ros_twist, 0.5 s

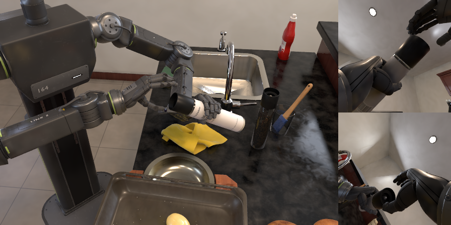R 486 148 309, 46 75 -48, -7 57 82, 60, tips 13 4 104, 17 75 105, 3 77 105, -11 79 102, -24 81 89. L 567 221 249, 89 -45 4, -14 -37 -92, 11, tips 13 -25 103, 17 -53 104, 3 -44 104, -10 -48 101, -22 -59 91. Camera 986 -248 795, -59 48 -65, 63 77 0

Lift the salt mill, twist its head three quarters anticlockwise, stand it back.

right_twist: {linear: {x: 0.028, y: 0.046, z: -0.030}, angular: {x: -0.01, y: 0.00, z: -0.01}}
right_gripper: {position: 0.048}
right_thumb: {thumb_x: -0.002, thumb_y: -0.001, thumb_z: 0.000}
right_index: {index_x: 0.000, index_y: -0.016, index_z: 0.000}
right_middle: {middle_x: 0.000, middle_y: -0.015, middle_z: 0.000}
right_ring: {ring_x: 0.000, ring_y: -0.016, ring_z: 0.000}
right_little: {little_x: 0.001, little_y: -0.017, little_z: 0.003}
left_twist: {linear: {x: 0.000, y: 0.000, z: 0.000}, angular: {x: 0.00, y: 0.00, z: 0.00}}
left_gripper: {position: 0.000}
left_thumb: {thumb_x: 0.000, thumb_y: 0.000, thumb_z: 0.000}
left_index: {index_x: 0.000, index_y: 0.000, index_z: 0.000}
left_middle: {middle_x: 0.000, middle_y: 0.000, middle_z: 0.000}
left_ring: {ring_x: 0.000, ring_y: 0.000, ring_z: 0.000}
left_little: {little_x: 0.000, little_y: 0.000, little_z: 0.000}
